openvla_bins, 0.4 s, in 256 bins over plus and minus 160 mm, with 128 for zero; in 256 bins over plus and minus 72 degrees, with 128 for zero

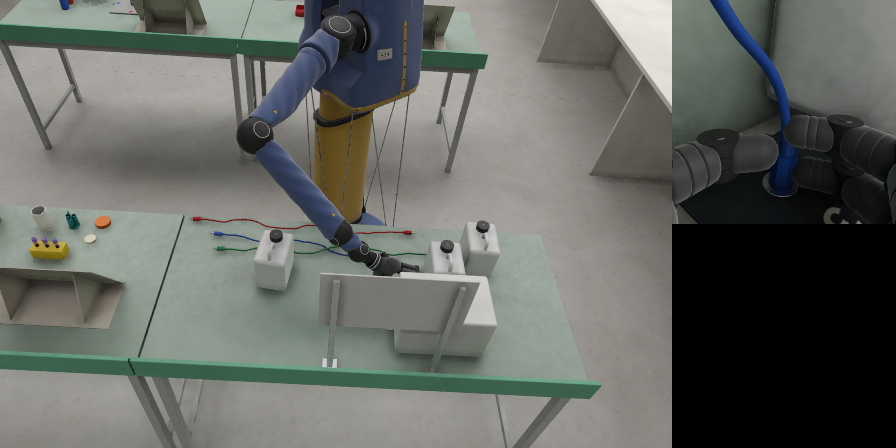R 284 231 1880, 78 52 34, 62 -59 -53, 5, tips 0 -15 158, 15 9 159, -15 16 161. Base. Camera 1577, 5 -69 -73

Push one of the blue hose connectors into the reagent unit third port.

129 125 131 128 128 128 0 128 128 128 128 128 128 128 128 128 128 128 128
